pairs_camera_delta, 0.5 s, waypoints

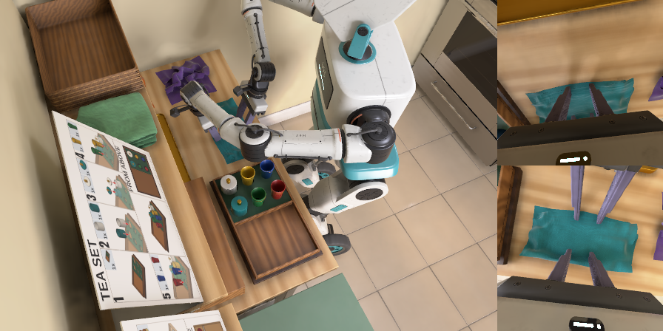R -29 -154 1478, -31 58 76, -41 -80 44, 43. L -125 -123 1461, 19 40 90, -40 -80 44, 45. Base. Camera 1230, 3 -49 -87

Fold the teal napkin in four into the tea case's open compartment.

R: position x=+0 y=+3 z=+5 rotation rx=+0.1 ry=+0.1 rz=+0.0 grip=+1 | L: position x=+0 y=+2 z=+3 rotation rx=+0.1 ry=+0.1 rz=-0.1 | base forward=+0 left=+0 turn_left=+0.0
